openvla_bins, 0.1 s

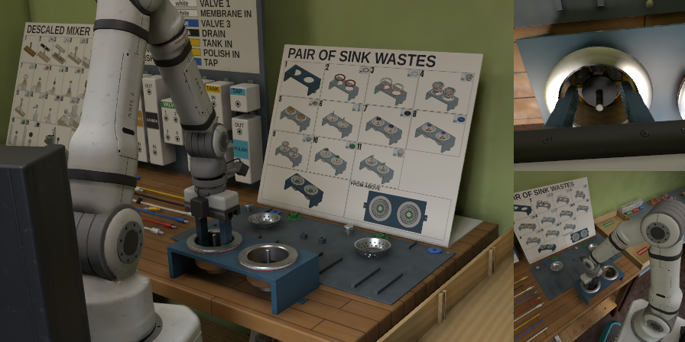R -85 153 1426, 5 95 29, 77 15 -62, 51. Camera 618, -5 -95 -29

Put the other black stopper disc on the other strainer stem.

128 128 128 128 128 128 130
